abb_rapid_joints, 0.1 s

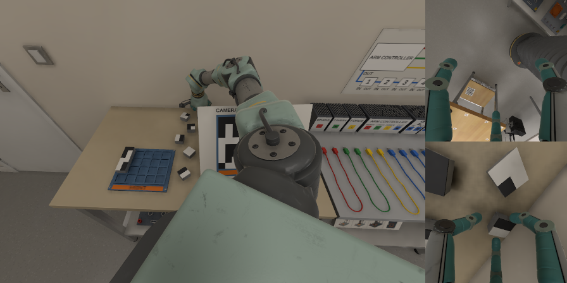R joints 70 64 -104 49 -105 59 -142, 472 -687 35, 12 -23 -97, 43 -87 26, 57, tips 0 -37 146, 31 18 146, -31 18 146. L joints -8 127 15 117 -82 93 -87, 354 382 408, 0 0 -100, 0 -100 0, 142, tips 0 82 147, 71 -41 147, -71 -41 147. Torso joints 490. Base. Head -62 50. Camera 62 -69 671, 30 -56 -77, -88 -48 0
T_ROB_R: MoveAbsJ [70.1,63.8,-103.5,49.3,-104.8,59.2,-141.7], vmax, fine, tool0;
T_ROB_R: g_MoveTo 56.7;
T_ROB_R: Set_thumb [0.0,-36.8,146.2];
T_ROB_R: Set_index [31.1,18.0,146.3];
T_ROB_R: Set_middle [-31.5,18.1,146.2];
T_ROB_L: MoveAbsJ [-7.9,127.4,14.7,116.8,-82.2,92.8,-87.2], vmax, fine, tool0;
T_ROB_L: g_MoveTo 142.1;
T_ROB_L: Set_thumb [0.0,82.0,146.6];
T_ROB_L: Set_index [71.1,-41.1,146.5];
T_ROB_L: Set_middle [-71.1,-41.0,146.5];
Set_torso [490.3];
Set_base [0.0,0.0,0.0];
Set_head [-61.5,50.1];

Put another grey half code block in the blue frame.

T_ROB_R: MoveAbsJ [69.1,63.4,-103.2,48.7,-104.3,58.3,-141.7], vmax, fine, tool0;
T_ROB_R: g_MoveTo 52.6;
T_ROB_R: Set_thumb [0.0,-35.8,146.2];
T_ROB_R: Set_index [29.1,17.0,146.3];
T_ROB_R: Set_middle [-30.5,17.1,146.2];
T_ROB_L: MoveAbsJ [-7.8,127.4,14.7,116.9,-82.3,92.8,-87.2], vmax, fine, tool0;
Set_base [0.1,0.0,0.0];
